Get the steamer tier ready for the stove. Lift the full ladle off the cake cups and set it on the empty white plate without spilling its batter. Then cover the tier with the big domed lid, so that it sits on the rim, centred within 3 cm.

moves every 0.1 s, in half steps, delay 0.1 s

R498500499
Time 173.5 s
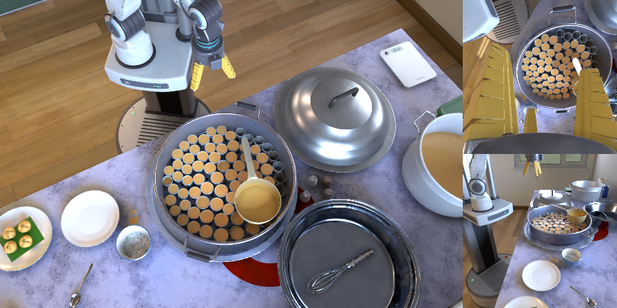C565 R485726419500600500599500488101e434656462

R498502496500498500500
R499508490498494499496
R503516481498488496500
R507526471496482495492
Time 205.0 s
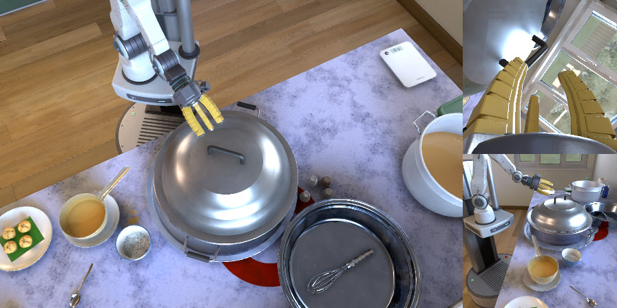C565 R485743387557538427572435522056e419676472

R487474513
R492488505
hold
hold
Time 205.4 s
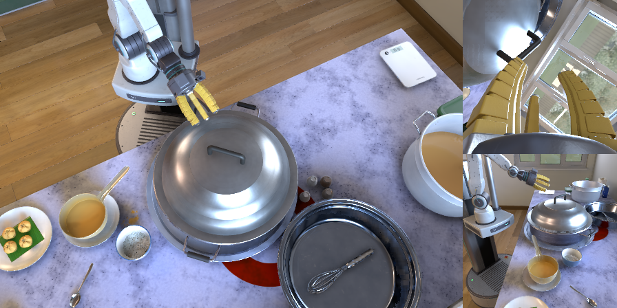C565 R483738389557539427573435522056e415675476

hold
hold
hold
R499500497
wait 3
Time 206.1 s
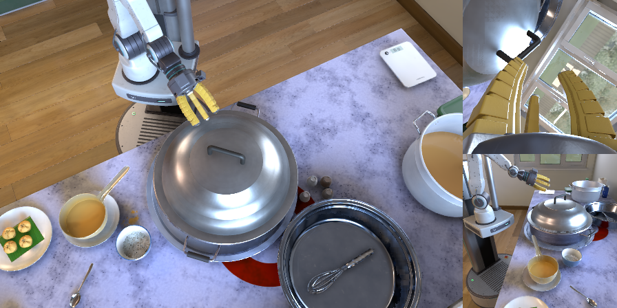C565 R483738389557539427572435522056e416675476

hold
hold
hold
hold
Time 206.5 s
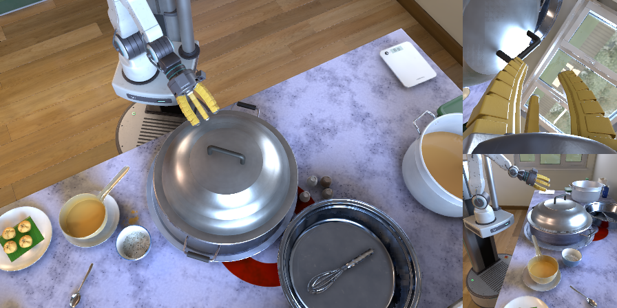C565 R483738389557539427572435522056e416675476

hold
hold
hold
hold
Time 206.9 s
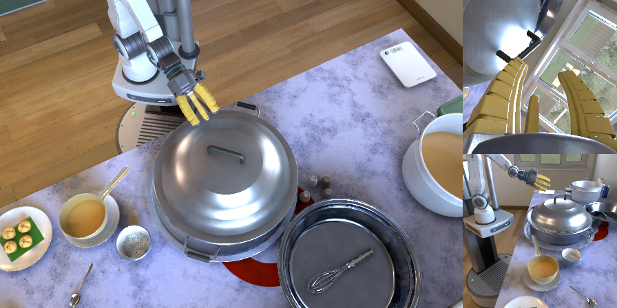C565 R483738389557539427572435522056e416675476

done
